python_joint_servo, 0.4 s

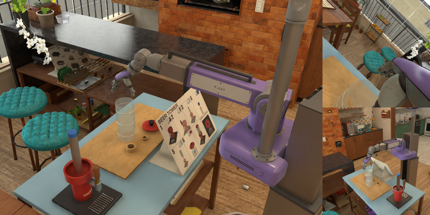R joints -20 96 104 1 -60 0, 691 257 295, -1 0 -100, 93 36 -1, 93, tips 15 -10 122, 21 104 119, 4 105 123, -12 106 120, -28 102 98. Torso joints 712. Base. Camera -422 1083 1096, 60 -59 -54, -70 -72 1
arm.servo_j([-0.355, 1.683, 0.104, 0.013, -1.047, -0.008])
arm.gripper.move(0.093)
arm.move_thumb(0.015, -0.010, 0.122)
arm.move_index(0.021, 0.104, 0.119)
arm.move_middle(0.004, 0.105, 0.123)
arm.move_ring(-0.012, 0.106, 0.120)
arm.move_little(-0.028, 0.102, 0.098)
torso.move(0.712)
base.move(0.000, 0.000, 0.000)

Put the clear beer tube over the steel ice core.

arm.servo_j([-0.347, 1.667, 0.102, 0.013, -1.032, -0.015])
